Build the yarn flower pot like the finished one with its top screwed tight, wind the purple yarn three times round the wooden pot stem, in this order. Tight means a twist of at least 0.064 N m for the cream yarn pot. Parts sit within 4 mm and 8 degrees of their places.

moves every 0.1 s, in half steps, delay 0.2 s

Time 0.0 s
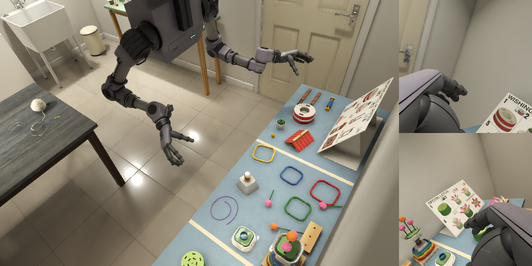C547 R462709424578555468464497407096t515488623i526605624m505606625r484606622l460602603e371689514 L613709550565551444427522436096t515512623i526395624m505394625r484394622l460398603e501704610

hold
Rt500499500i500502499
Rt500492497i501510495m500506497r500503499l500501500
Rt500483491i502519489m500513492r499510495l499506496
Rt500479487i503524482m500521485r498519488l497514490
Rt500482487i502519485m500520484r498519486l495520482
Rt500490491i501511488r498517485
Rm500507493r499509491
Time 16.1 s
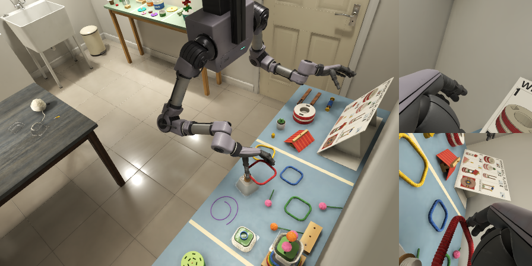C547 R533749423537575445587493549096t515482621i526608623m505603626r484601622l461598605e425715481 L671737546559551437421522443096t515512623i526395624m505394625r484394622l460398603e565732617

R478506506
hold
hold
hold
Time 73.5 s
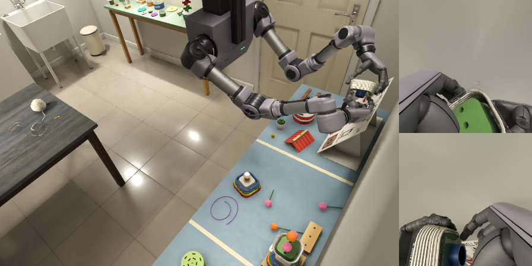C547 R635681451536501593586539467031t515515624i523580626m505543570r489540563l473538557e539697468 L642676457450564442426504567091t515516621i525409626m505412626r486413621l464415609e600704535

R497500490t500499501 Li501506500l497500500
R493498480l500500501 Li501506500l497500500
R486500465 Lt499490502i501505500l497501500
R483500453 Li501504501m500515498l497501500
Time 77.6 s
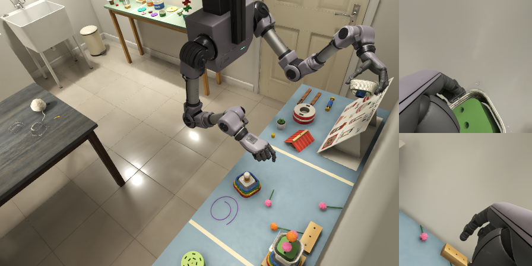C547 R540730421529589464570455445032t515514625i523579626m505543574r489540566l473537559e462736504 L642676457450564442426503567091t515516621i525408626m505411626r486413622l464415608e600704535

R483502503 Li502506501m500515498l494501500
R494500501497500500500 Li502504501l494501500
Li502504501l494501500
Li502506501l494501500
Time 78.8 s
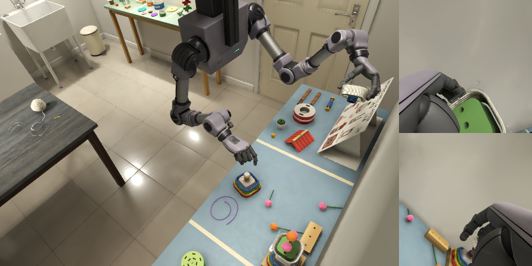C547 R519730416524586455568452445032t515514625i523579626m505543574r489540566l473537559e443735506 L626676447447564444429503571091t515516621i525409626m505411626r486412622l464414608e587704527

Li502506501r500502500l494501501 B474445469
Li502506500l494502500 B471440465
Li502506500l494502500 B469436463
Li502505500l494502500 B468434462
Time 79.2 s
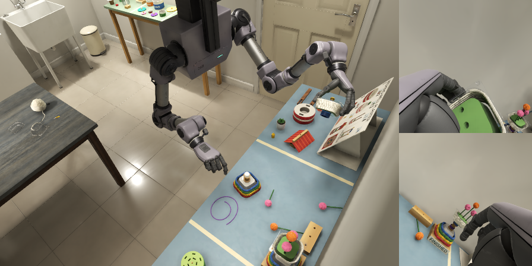C547 R483730408521586453563452439032t515514625i523579626m505543574r489540566l473537559e416735504 L593675429442564449436504577091t515516621i525409626m505411626r486412622l464414609e561704512

Li502504501l494501500 B469434463
Li502504501l494501500 B469434463
Li502504501l494501500 B469435463
Li502505501l494501500 B470437464
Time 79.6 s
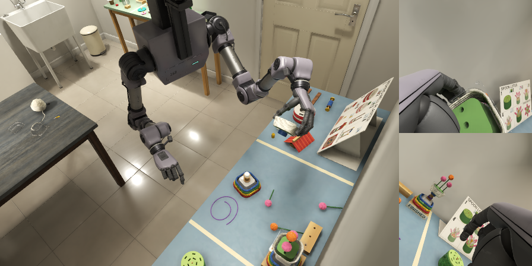C547 R439730402516586452556452432032t515514625i523579626m505543574r489540566l473537559e382735505 L550676411437564455444504583091t515516621i525409626m505411626r486412622l464415608e527704497

Li502506501l494501500 B471439465
Li502506500l494501500 B474444468
Li502506500l494502500 B476449471
Li502505500l494502500 B479456476
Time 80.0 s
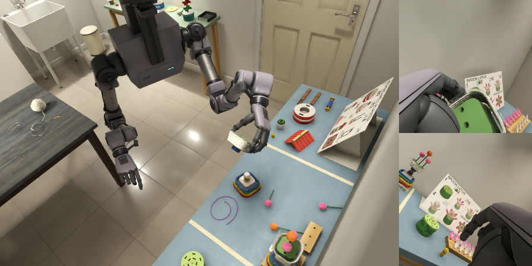C547 R397730401511586450549452427032t515514625i523579626m505543574r489540566l473537559e351735509 L509676399433564462453503588091t515516621i525409626m505411626r486412622l464414608e495704486

Li502504501l494501500 B483464480
Li502504501l494501500 B487472484
Li502504501l494501500 B491480488
Li502505501m501515498l494501500 B495488493
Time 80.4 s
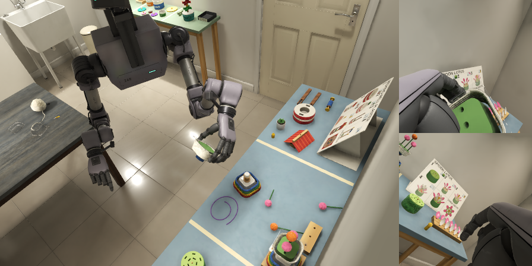C547 R371730402507586450544452424032t515514625i523579626m505543574r489540566l473537559e332735513 L483676394431564466458503591091t515516621i525409626m505411626r486412622l464415608e475704482

Li502506501m501515498l494501500
Li502506500m501515498l494501500
Li502506500m501515498l494501500
Li502505500m501515498l494502500
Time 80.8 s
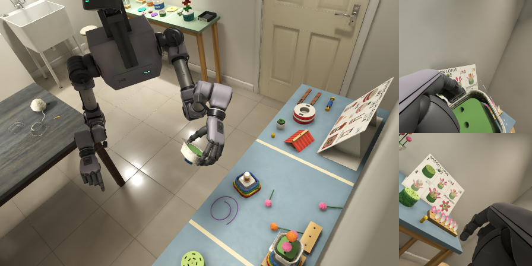C547 R367730402507586450543452424032t515514625i523579626m505543574r489540566l473537559e329735514 L478676393430564467459504591091t515516621i525409626m505411626r486412622l464414608e471704481

Li502504501m501515498l494502501
Li502504501m501515498l494501501
Li502504501m501515498l494501500
Li502505501m501515498l494502500
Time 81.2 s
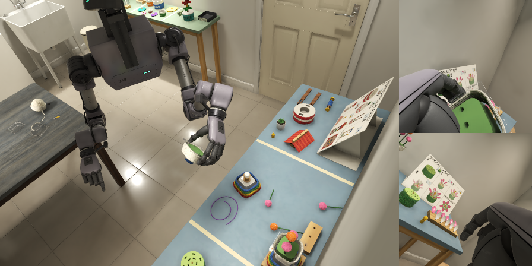C547 R367730402507586450543452424032t515514625i523579626m505543574r489540566l473537559e329735514 L478676393430564467459504591091t515516621i525409626m505411626r486412622l464414609e471704481

Li502506501l494502500
Li502506501l494501500
Li502506500m501515498l494501500
L504506501503496500500i502506500m501515498l494501500
L510512503506492499500i502505500m501515498l494501500
L522526504513484500500i502504501m501515498l494502500
L532540507517476500500i502504501m501515498l494502500
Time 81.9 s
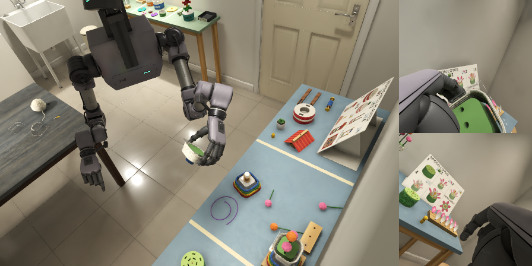C547 R367730402507586450543452424032t515514625i523579626m505543574r489540566l473537559e329735514 L479677393431564466457502590090t515516621i524410626m505411626r486412622l464414608e470704481

L540550507520472500500i502504501m501515498l494501500
L540550510523470499500i502506501l494501500
L542552511524468498500i502506501l494501500
L542552511524468498500i502506501l494501500
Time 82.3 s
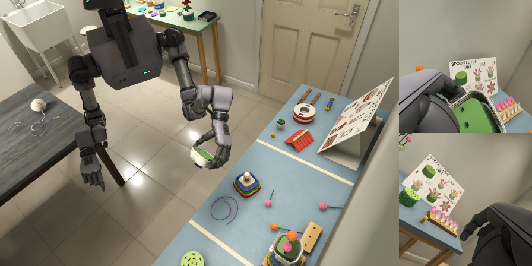C547 R367730403507586450543452424032t515514625i523579626m505543574r489540566l473537559e329735514 L487686394438569463441490580091t515516621i525408626m505411626r486412622l464415608e469706482

L540554513524468498500i502506500m501515498l494501500
L542552514524466498500i502506500m501515498l494501500
L539552514522468497500i502505500m501515498l494501500
L538552516522468497500i502504501m501515498l494502501
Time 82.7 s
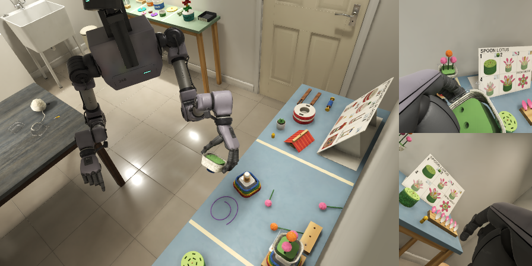C547 R367730402507586450543452424032t515514625i523579626m505543574r489540566l473537559e329735514 L496697397448576462424479562090t515516621i524409626m505411626r486412622l464414608e467708483

L538554516524468498500i502504501m501515498l494502501
L537552517522468497500i502504501m501515498l495502500
L536550519522468497500i502505501l494501500
L533552519522466497500i502506501l494501500
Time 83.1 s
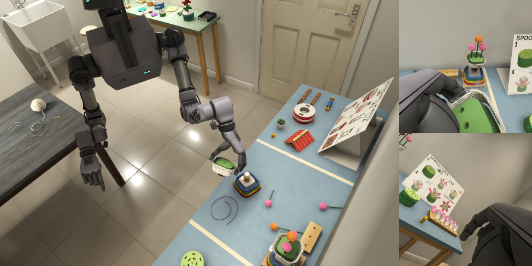C547 R367730402507586450543452424032t515514625i523579626m505543574r489540566l473537559e329735514 L504708400458583464412472539091t515516621i525408626m505411626r486412622l464415609e466708483

L533550519522466497500i502506501l494501500
L532552521524468495500i502506500m501515498l494502500
L532550524522468494500i502506500m501515498l494501500
L531552525522468494500i502506500m501515498l494501500
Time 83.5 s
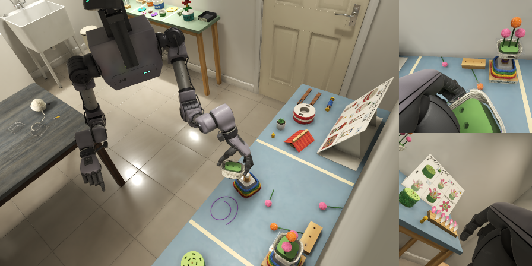C547 R367730402507586450543452424032t515514625i523579626m505543574r489540566l473537559e329735514 L512719404468590469405470513091t515516621i525408626m505411626r486412622l464415608e466709483

L528550526522468494500i502504501l494501500
L528548526521468495500i502504501m501515498l494502500
L526548529521466495500i502504501l494502500
L525548531522466494500i502505501l494501500
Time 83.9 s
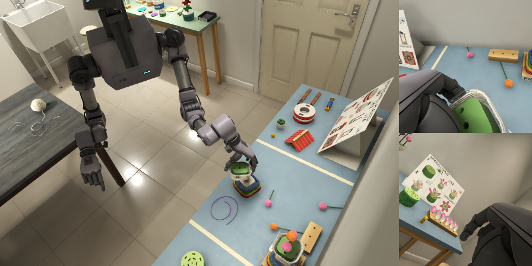C547 R367730402507586450543452424032t515514625i523579626m505543574r489540566l473537559e329735514 L518730410478595477404474486091t515516621i525408626m505411626r486412622l464415608e467708483

L522546534524468495500i502506501l494501500
L521542535522468494500i502506501l494501500
L517538537522468494500i502506500m501515498l494501500
L513534537521470495500i502506500m501515498l494501500
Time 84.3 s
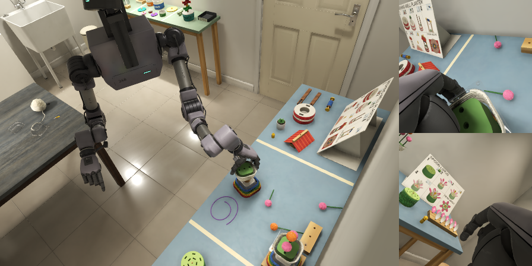C547 R367730402507586450543452424032t515514625i523579626m505543574r489540566l473537559e329735514 L523739417486598488410482460091t515516621i525408626m505411626r486412622l464415608e469707482

L510524530517478497500i502505500m501515498l494501501
L507514520511484498500i502504501l495502501
L504506511i502504501m501515499l495502500
L500502503i502504501m501515499l495502500
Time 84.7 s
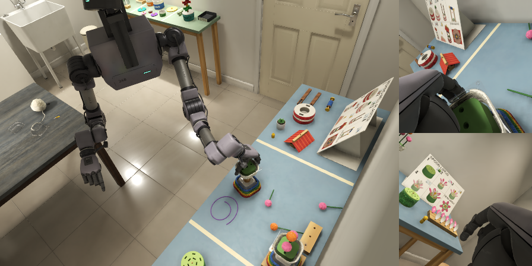C547 R367730402507586450543452424032t515514625i523579626m505543574r489540566l473537559e329735514 L526745424490599498418490444090t515516621i525409626m505411626r486412622l464414609e470705481

Li502506501m501516498l494501500
Li502506501m501516498l494501500
Li502506501m501516498l494501500
L500502500i502506501m501516498l494501500
L500506500499500502500i502506501m501516498l494501500
L500512500498498503500i502506501m501516498l495502500
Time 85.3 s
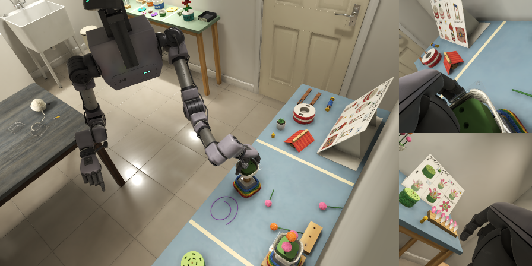C547 R367730402507586450543452424032t515514625i523579626m505543574r489540566l473537559e329735514 L526745424490599498418491443091t515516621i525408626m505411626r486412622l464414608e471705481

L500516500i502506501m501516498l495502500
L500518500500500503500i502507501m501516498l494501500
L500520500i502507501m501516498l494501500
L500516500500500500500i502507500m501516498l494501500
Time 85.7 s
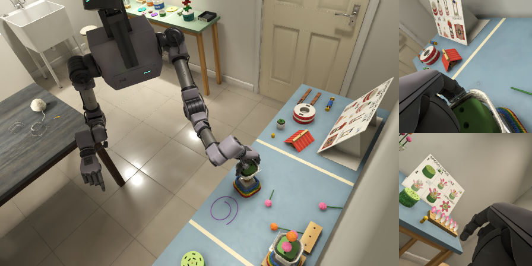C547 R367730402507586450543452424032t515514625i523579626m505543574r489540566l473537559e329735514 L526748424488599497419489443091t515516621i525408626m505411626r486412622l464415608e471705482

L500512500i502507500m501516498l495501500
L500508500i502506501m501516498l495502500
Li502505501m501516498l495502501
Li502505501m501516498l495502501
Li502506501m501516498l495502501
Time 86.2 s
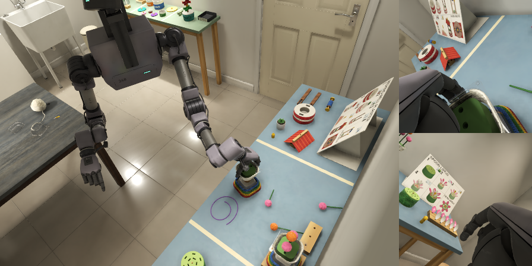C547 R367730402507586450543452424032t515514625i523579626m505543574r489540566l473537559e329735514 L526750424488599497419489443091t515516621i525408626m505411626r486412622l464414608e471705482

Li502506501m501516498l495502500
L499506502500504500500i502506501m501516498l494502500
L500506500500510500500i502506500m501516498l494502500
L500508500500520500500i502507500m501516498l494501500
L500508500502530501500i502506500m501516498l494501500
